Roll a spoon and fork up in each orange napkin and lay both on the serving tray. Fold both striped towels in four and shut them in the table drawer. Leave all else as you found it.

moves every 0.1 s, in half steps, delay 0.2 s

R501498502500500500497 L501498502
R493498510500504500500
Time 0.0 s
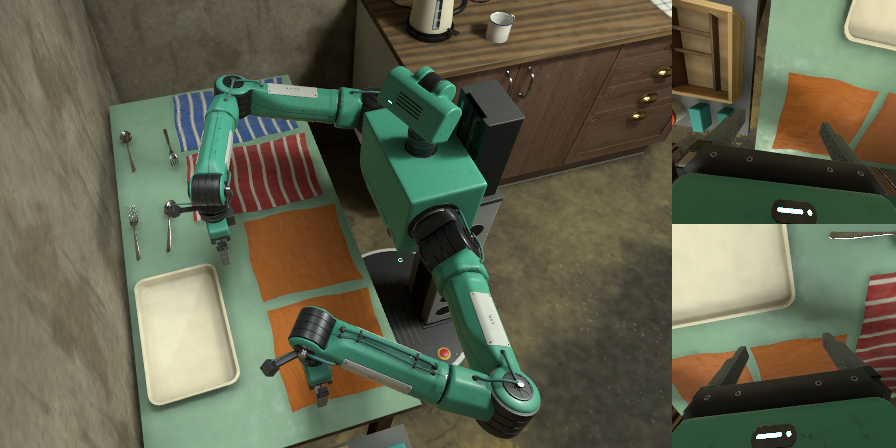C553 R433796456500600500469500595110e436752549 L494785362500600499469501595110e582746337

R480498520500512500495
R464496533500520500500
R456496539500524500495
R449496544498526501500
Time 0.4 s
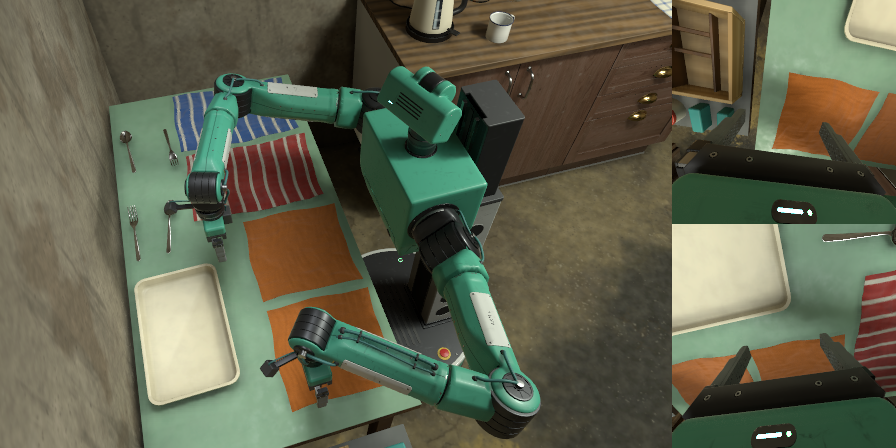C553 R429796459500600501476499597102e436753551 L494785362500600499469501595110e582746337

R447496548498528501495
R441496550500530500500
R439496551501532502495
R439496551501532502500
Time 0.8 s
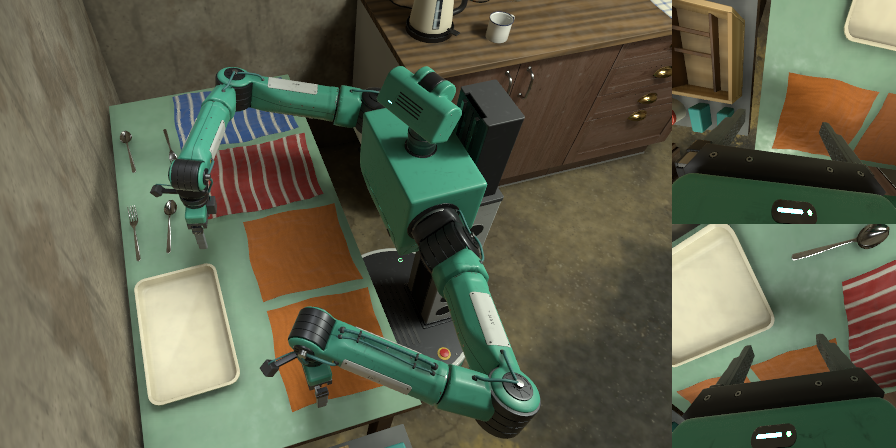C553 R417795469501600500496500600092e436753559 L494785362500600499469501595110e582746337

R442496552500532500495
R445496548500530500500
R448496545500528500500
R454496540499524503500
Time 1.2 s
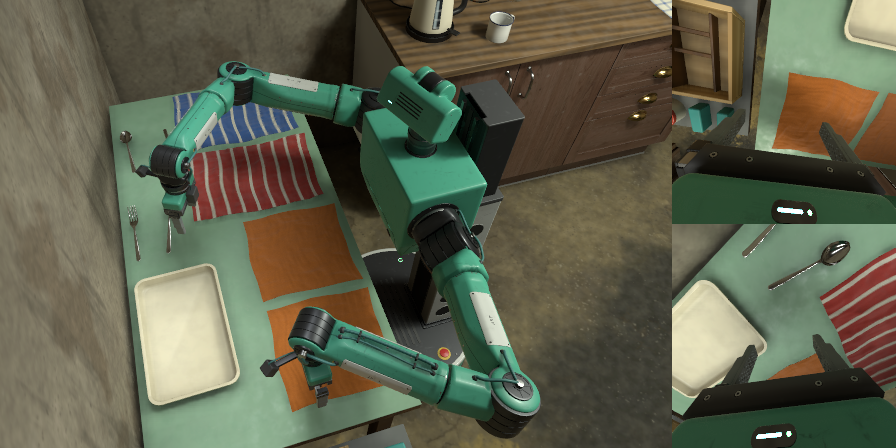C553 R405795478501600500519500598082e436753565 L494785362500600499469501595110e582746337

R463496534499520503500
R476498524500514500500
R490498511500506500497
hold
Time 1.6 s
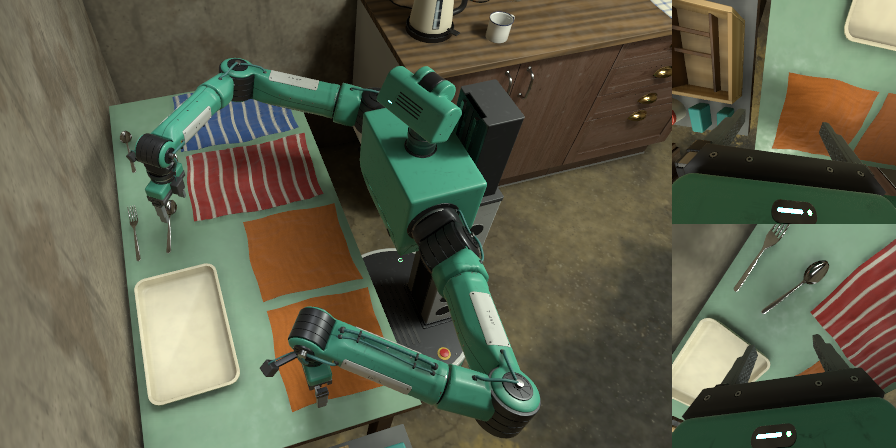C553 R397794485500600500534500594082e436754568 L494785362500600499469501595110e582746337

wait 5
R502498504
R502496504
hold
R503498503
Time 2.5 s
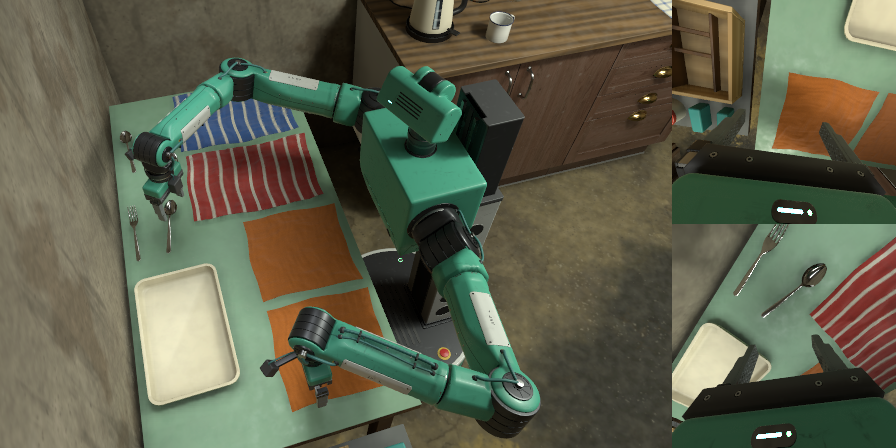C553 R396794485500600500534500594079e437753569 L494785362500600499469501595110e582746337

hold
R502498504500500500497
R498502505500506500500
R497510508500514500496
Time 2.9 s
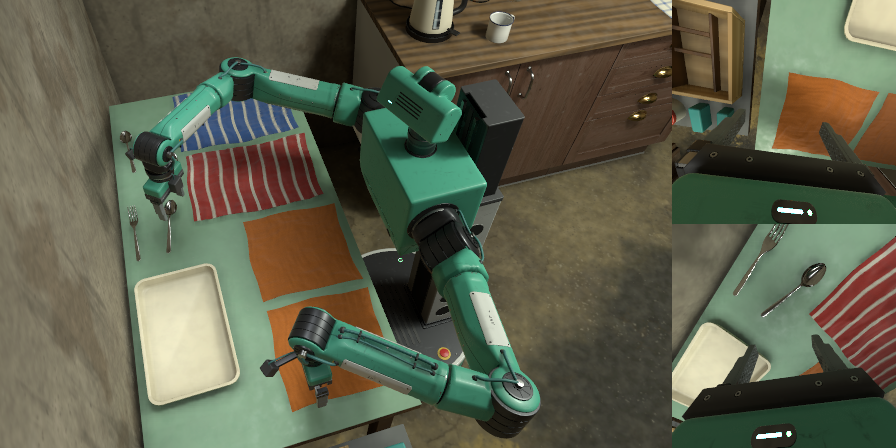C553 R397794485500600500534500594077e437753569 L494785362500600499469501595110e582746337

R494520511500522500500
R491524515500526500494
R489526516500530500500
R489528516500534500495e501508506
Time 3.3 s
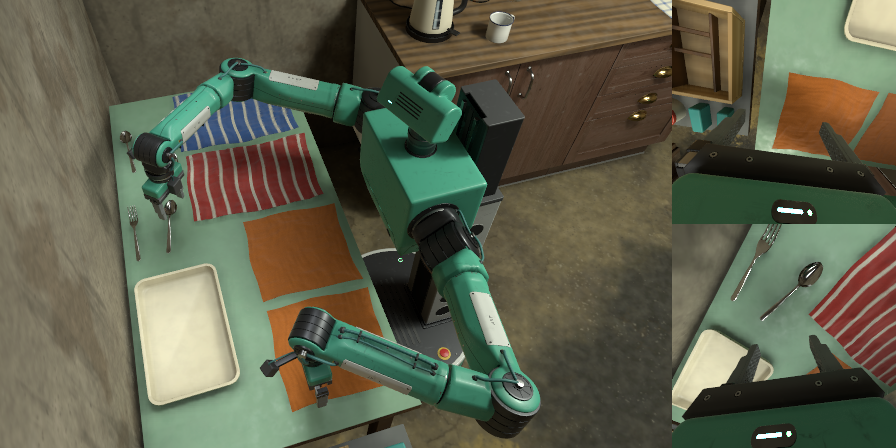C553 R396796486500600500542500591072e437754569 L494785362500600499469501595110e582746337

R488530518498536501500
R488532518498536501494
R487534519500538500500
R487536519500540500494
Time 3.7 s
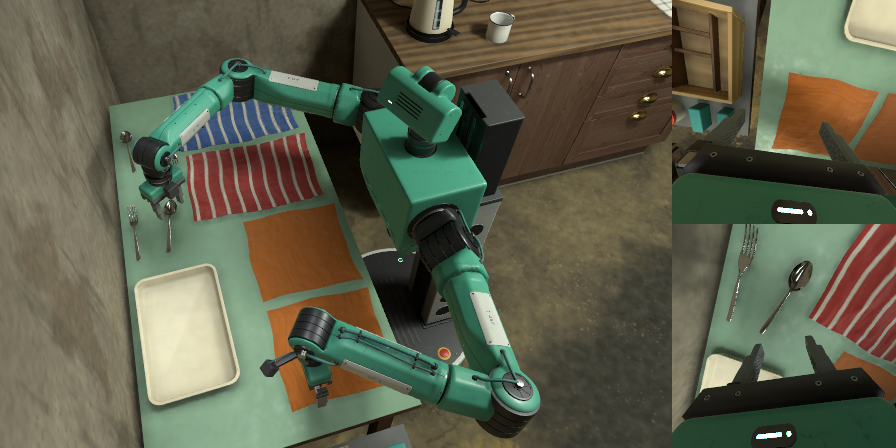C553 R393803490500600500565500576055e437757572 L494785362500600499469501595110e582746337

R487534519500540500500
R487534519500538500494
R488532518500536500500
R488532518498536501496
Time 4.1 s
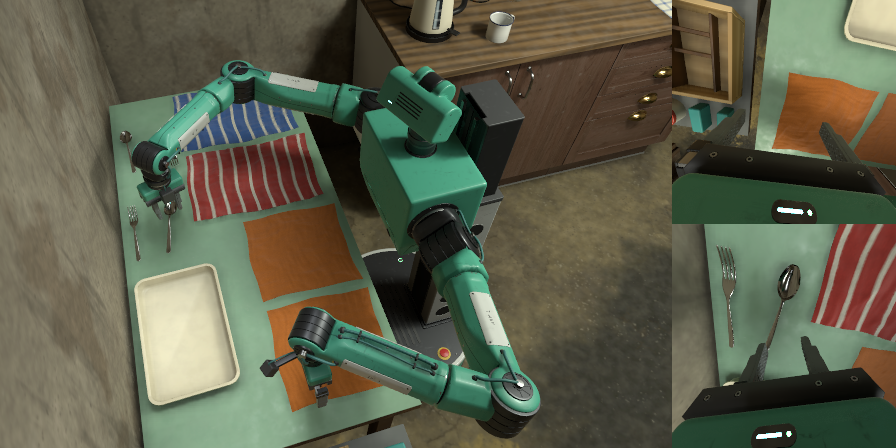C553 R389811493500600500584500554043e437761574 L494785362500600499469501595110e582746337

R488528516499534503500
R489526516501532502496
R490524513500528500500
R492520512500522500500
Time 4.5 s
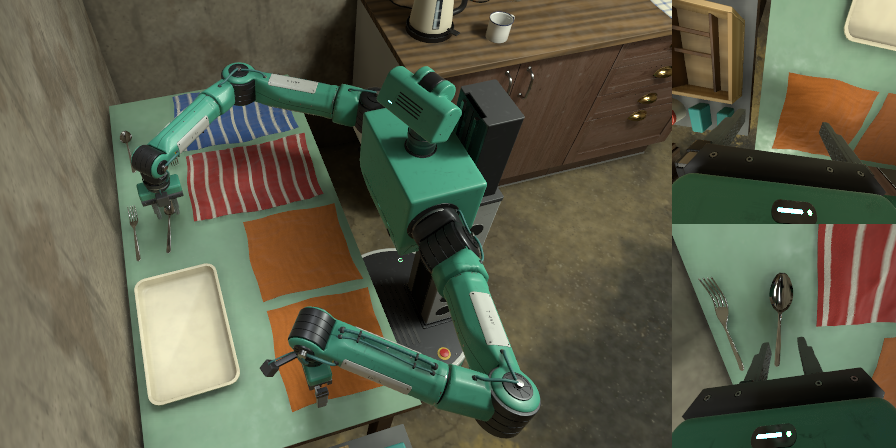C553 R387818496500600500595500531035e437764575 L494785362500600499469501595110e582746337

R495512509500516500500
R500504504
hold
hold
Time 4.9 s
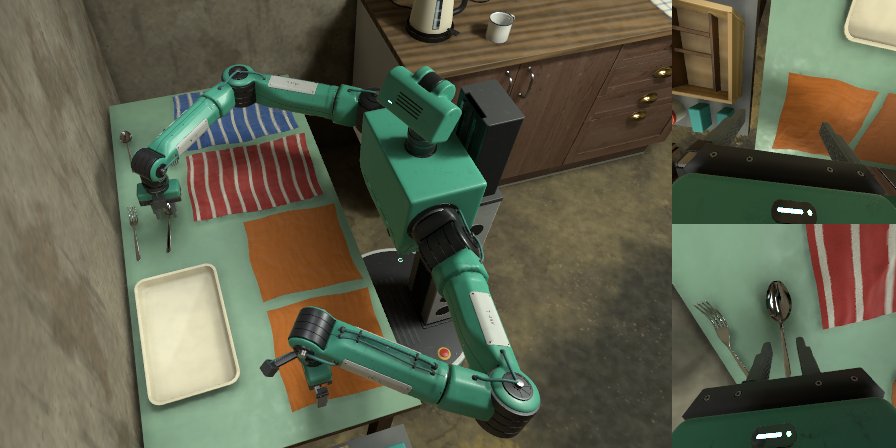C553 R385822498500600500599500517035e437765576 L494785362500600499469501595110e582746337

R501500502
R501506502
R503514501500502500496
R502522499
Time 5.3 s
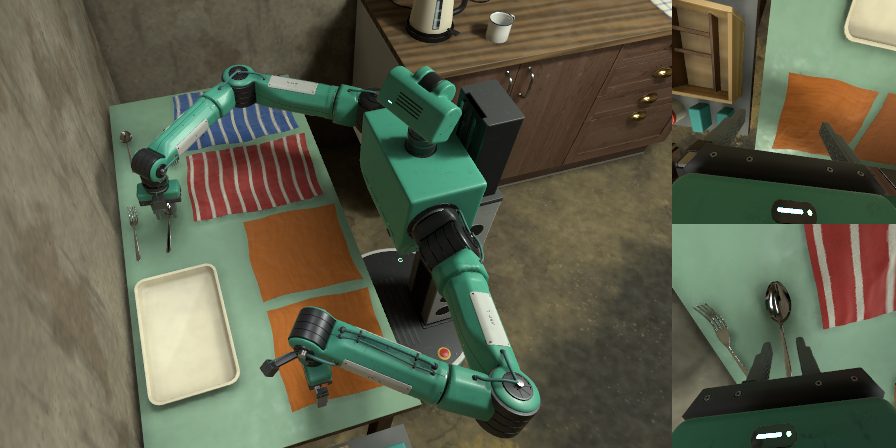C553 R385822498500600500599500517035e437766576 L494785362500600499469501595110e582746337

R502526499500502500496
R500528500498504501500
R500526500
R500524500500502500500
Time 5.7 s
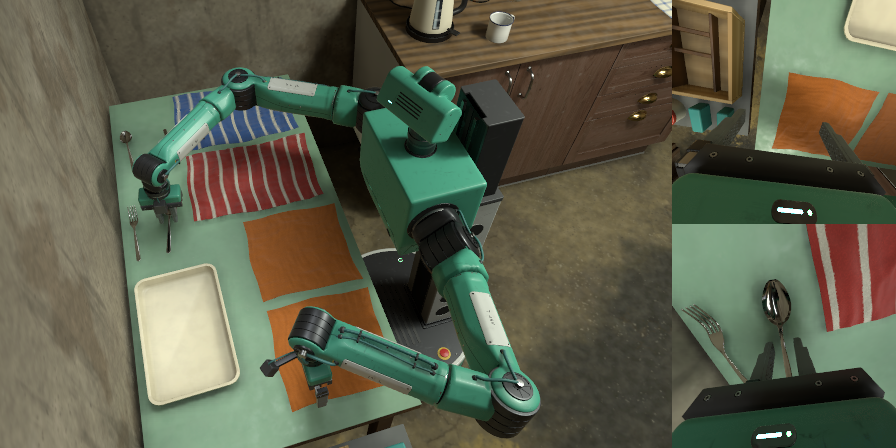C553 R385828497500600500599500515028e437768575 L494785362500600499469501595110e582746337

R500518500500502500500
R501510502
R502502504500500500497
R503498501500500500500
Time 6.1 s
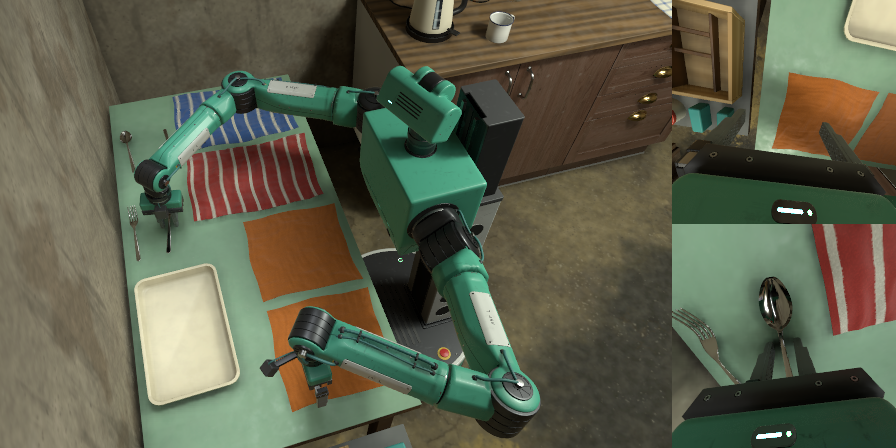C553 R385832497500600500599500513028e437770575 L494785362500600499469501595110e582746337

hold
hold
hold
R502498504500500500495
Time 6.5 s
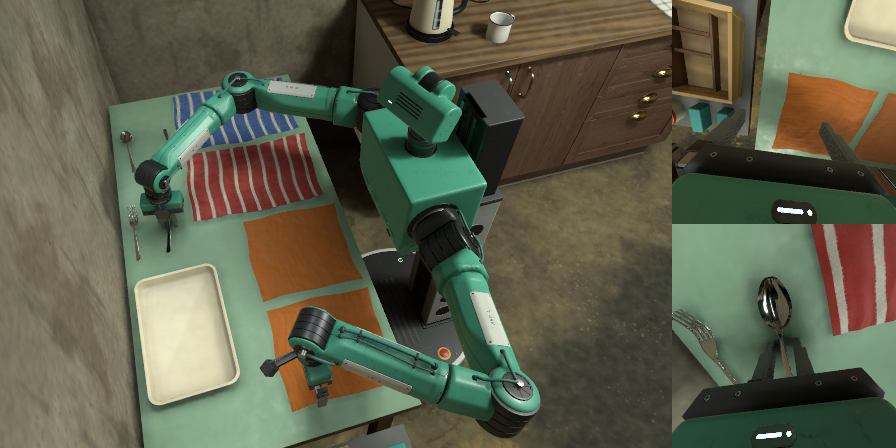C553 R385832497500600500599500513025e437770575 L494785362500600499469501595110e582746337

hold
R501498502500500500495
hold
R501498502500500500495
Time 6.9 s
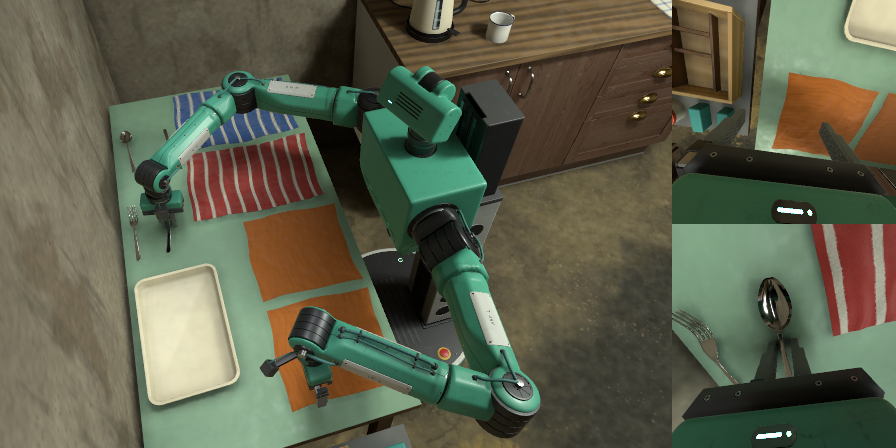C553 R385832497500600500599500513015e437770575 L494785362500600499469501595110e582746337

hold
R501498502500500500497
hold
R503498501500500500497
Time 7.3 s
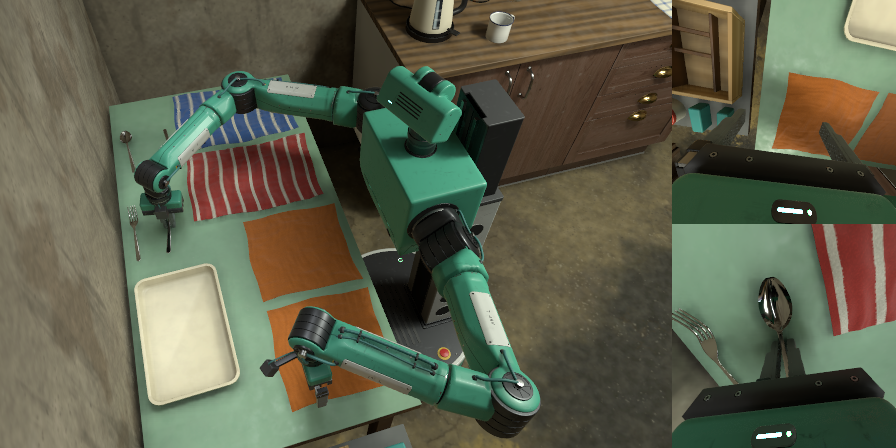C553 R385832497500600500599500513007e436770574 L494785362500600499469501595110e582746337

hold
hold
R502498504498500501504
hold
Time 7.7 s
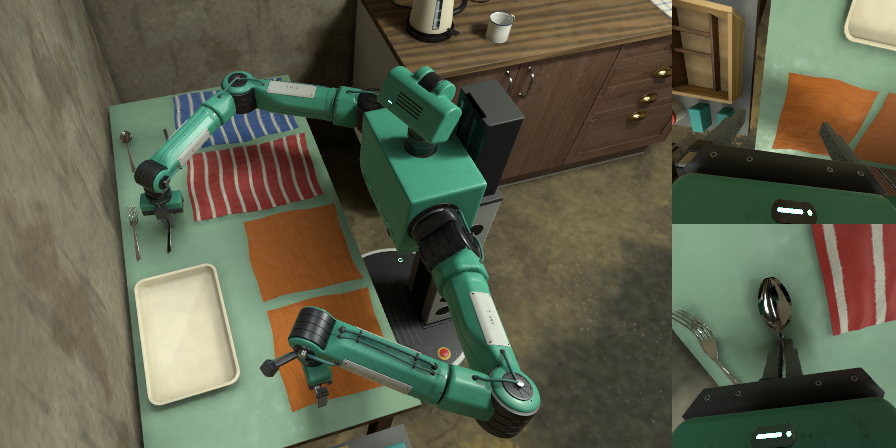C553 R385832497500600500599500513006e436770574 L494785362500600499469501595110e582746337

R501500502
hold
hold
hold
